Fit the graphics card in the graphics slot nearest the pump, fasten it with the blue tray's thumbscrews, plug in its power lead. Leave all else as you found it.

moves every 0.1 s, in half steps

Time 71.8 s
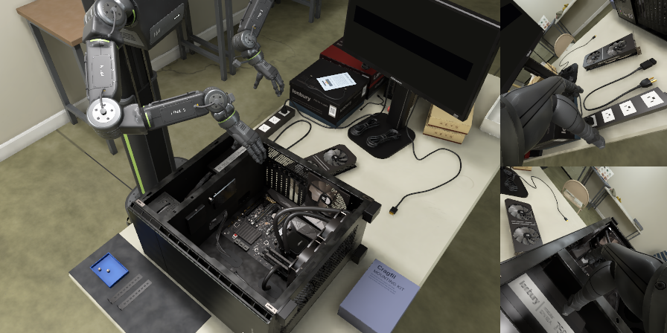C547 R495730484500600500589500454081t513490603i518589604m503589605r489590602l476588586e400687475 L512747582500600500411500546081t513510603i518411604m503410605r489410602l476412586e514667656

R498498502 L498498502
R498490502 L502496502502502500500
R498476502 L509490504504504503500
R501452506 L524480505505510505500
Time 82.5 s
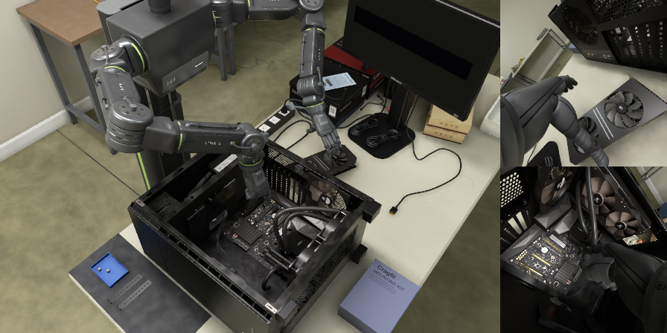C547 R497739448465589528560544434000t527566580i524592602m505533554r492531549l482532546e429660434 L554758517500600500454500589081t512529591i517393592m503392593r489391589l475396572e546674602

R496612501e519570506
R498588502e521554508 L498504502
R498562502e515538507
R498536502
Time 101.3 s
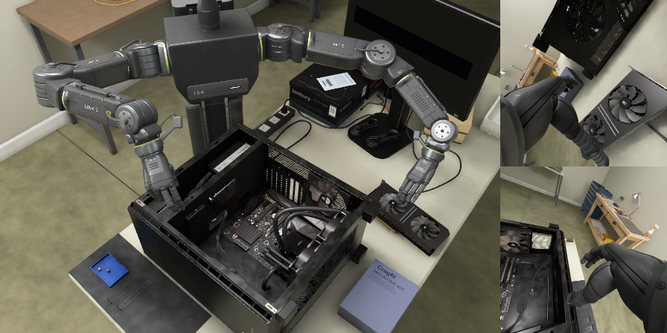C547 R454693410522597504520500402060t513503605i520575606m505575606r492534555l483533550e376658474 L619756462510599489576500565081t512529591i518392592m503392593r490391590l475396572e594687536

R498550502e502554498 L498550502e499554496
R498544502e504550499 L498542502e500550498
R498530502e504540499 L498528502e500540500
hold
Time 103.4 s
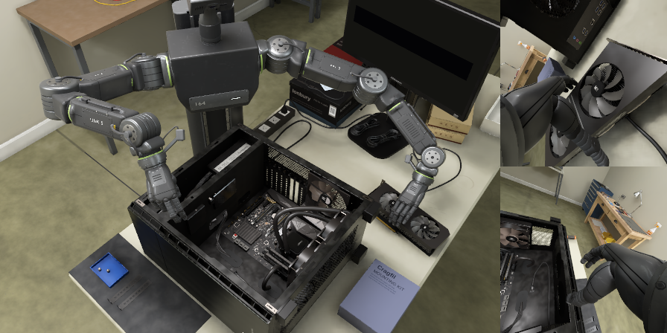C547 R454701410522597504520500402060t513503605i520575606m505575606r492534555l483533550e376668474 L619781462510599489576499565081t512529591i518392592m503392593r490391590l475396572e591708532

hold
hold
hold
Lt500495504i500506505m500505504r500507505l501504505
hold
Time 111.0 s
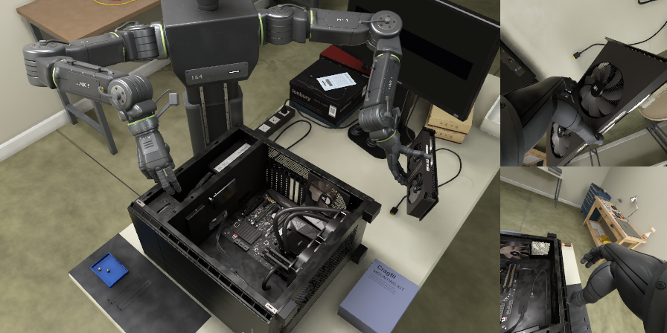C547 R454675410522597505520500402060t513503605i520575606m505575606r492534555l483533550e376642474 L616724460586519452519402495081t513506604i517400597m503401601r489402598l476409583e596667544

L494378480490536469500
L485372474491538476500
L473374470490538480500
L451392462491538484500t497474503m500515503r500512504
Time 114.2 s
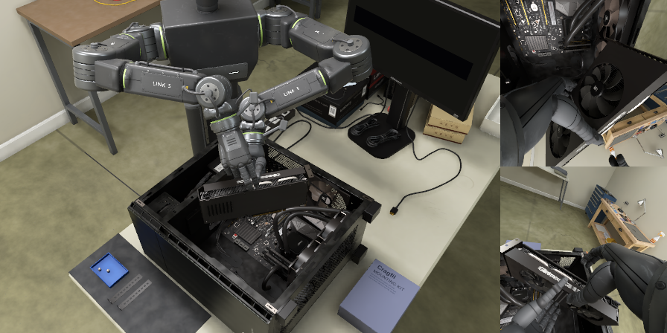C547 R496681417522597505520500402060t513503605i520575606m505575606r492534555l483533550e409638463 L501700421498500400499400500081t512507604i517400597m503401601r489401598l476409583e563656493

L499494504
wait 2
R499498506 L501494506
hold
R499496506
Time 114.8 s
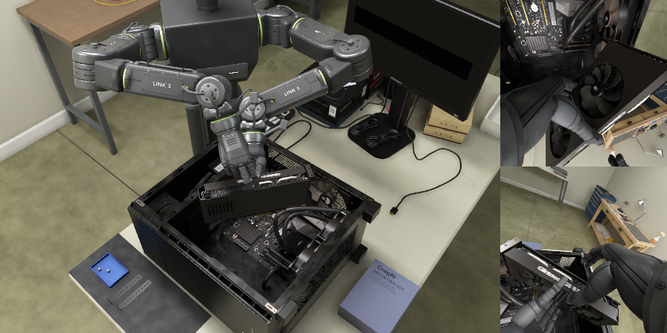C547 R496681417522597505520500402060t513503605i520575606m505575606r492534555l483533550e409638463 L501700421498500400499400500081t512507604i517400597m503401601r489402598l476409583e564656493

hold
hold
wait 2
B499497507
B497492519
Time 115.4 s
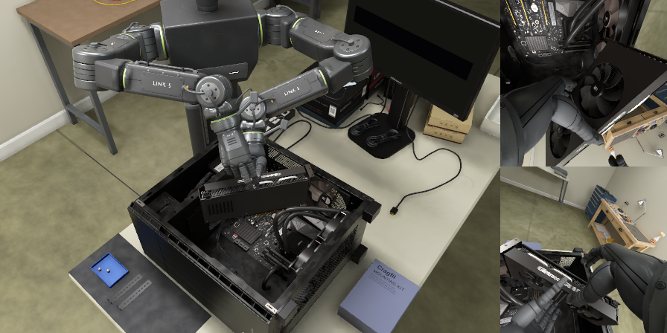C547 R497681417522597505521500402060t513503605i520575606m505575606r492534555l483533550e409638463 L502700421499500400499400500081t512507604i517400597m503401601r489402598l476409583e564656494

B494485533
B492479545
B490474556
B489470565
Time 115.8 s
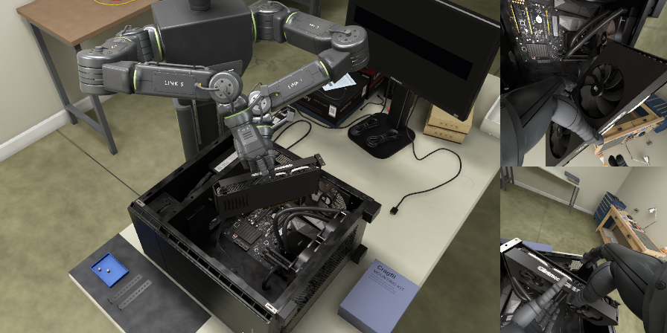C547 R506680423521597508533500406060t513503605i520575606m505575606r492534555l483533550e413637458 L510700428511500401499400500081t512507604i517400597m503402601r489402598l476409583e563655508

Lt498477502m501517503r500514505 B488467572
B488465577
B487464579
B487464578
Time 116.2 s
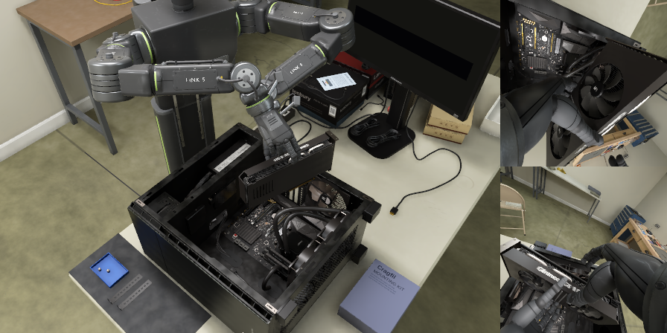C547 R520681437519597512553500415060t513503605i520575606m505575606r492534555l483533550e422638451 L523700443532500405499400499081t512507603i517401598m503403601r489403598l476409583e557656532

B488466574
R495498503 B489469568
B490473559
Lt499476503i501513505m500515503 B492478549
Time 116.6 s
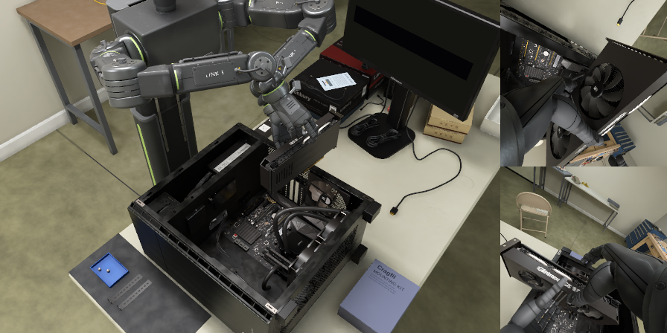C547 R529681452516597516568500427060t513503605i520575606m505575606r492534555l483533550e431638446 L531699458550500414499400499081t512507603i517401598m503403601r489403598l476409583e547656553

B494483537
B496489524
hold
hold
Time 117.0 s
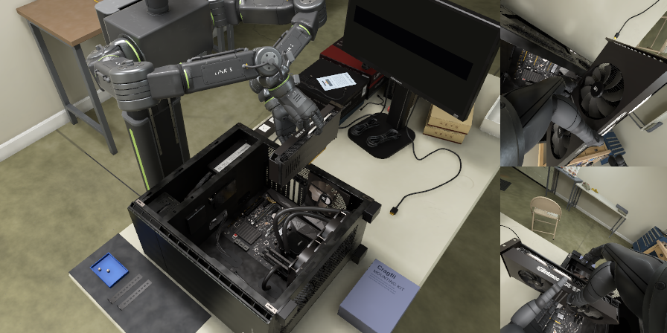C547 R532681458515597517574500433060t513503605i520575606m505575606r492534555l483533550e435638445 L534700465557500418499400499081t512508603i517401598m503403601r489403599l476409583e542656560

hold
hold
hold
hold
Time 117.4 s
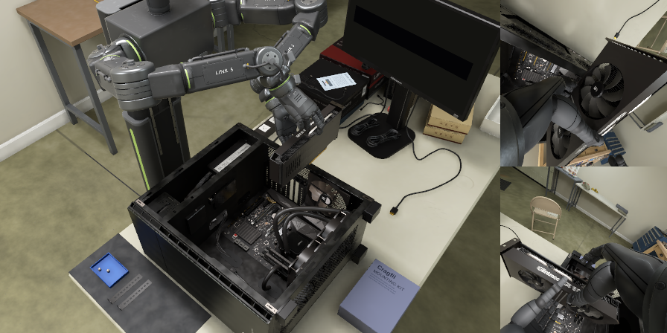C547 R533681458515597517574500433060t513503605i520575606m505575606r492534555l483533550e435638445 L534700465557500418500400499081t512508603i517401598m503403601r489403599l476409583e543656560

hold
hold
hold
R497506504
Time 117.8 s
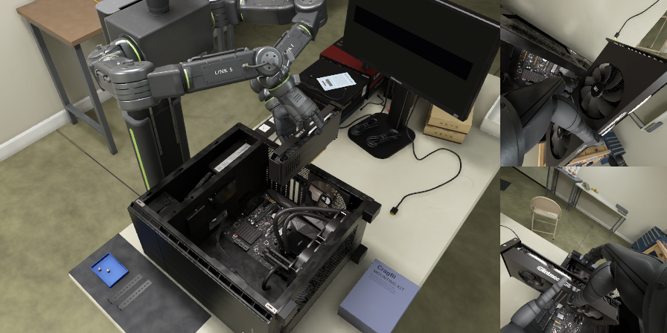C547 R532681458515597517574500432060t513503605i520575606m505575606r492534555l483533550e435638445 L534700465557500418500400499081t512508603i517401598m503403601r489403599l476409583e543656560

R499516506
R498530508
R500540510
R502544511
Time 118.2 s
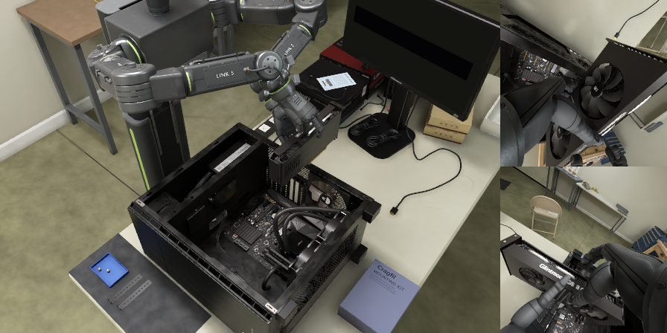C547 R533685459515597517574500432060t513503605i520575606m505575606r492534555l483533550e435639444 L534700465557500418500400499081t512508603i517401598m503403601r489403599l476409583e543656560

R502540511
R502536509
R500528508
R501522506
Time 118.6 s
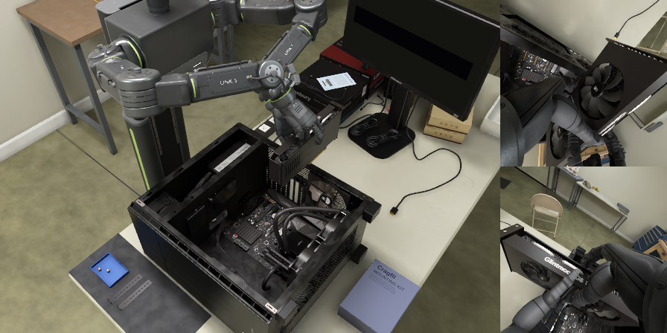C547 R534691460515597517574500433060t513503605i520575606m505575606r492534555l483533550e437642444 L534700465557500418500400499081t512508603i517401598m503403601r489403599l476409583e543656560

R499516506
hold
hold
hold
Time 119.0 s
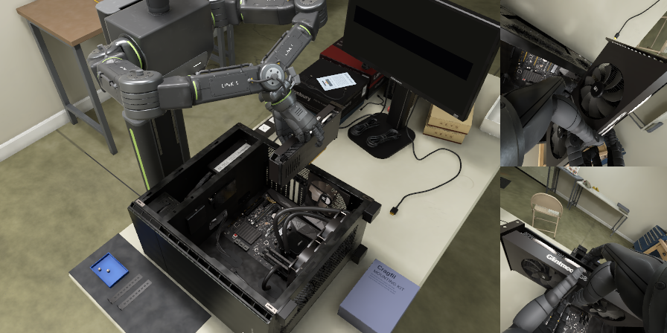C547 R534693460515597517574500433060t513503605i520575606m505575606r492534555l483533550e438643444 L534700465557501418500400499081t512507603i517401598m503402601r489402598l476409583e543656560

hold
Rt500505500i500497500m500495500
hold
Ri500497500m500495500
Rt500504500i500497500m500495500
